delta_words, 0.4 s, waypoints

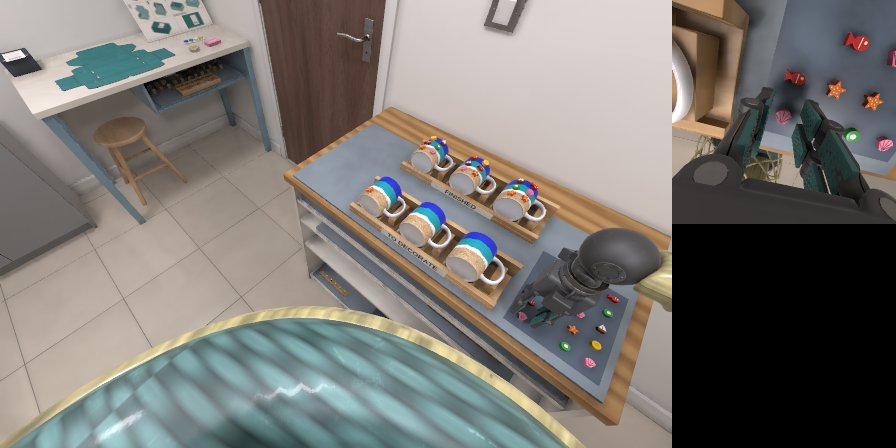R 426 593 217, 0 100 1, 72 1 -70, 32. Base. Camera 1438, 0 80 61, 100 0 0

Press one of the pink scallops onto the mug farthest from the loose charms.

R right 5 down 19 away 5 tipaway 0 B500500500
